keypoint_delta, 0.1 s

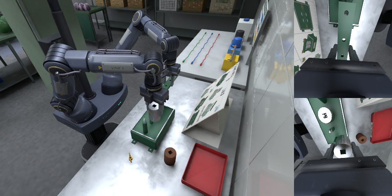R 6 480 470, 0 100 0, 78 0 -62, 53. L 91 512 710, 0 100 0, -87 0 50, 36. Base. Camera 710, -4 66 75, 100 6 0

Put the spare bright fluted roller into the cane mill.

R487486540505501490495501510 L500498500508500495490500505 B500500500
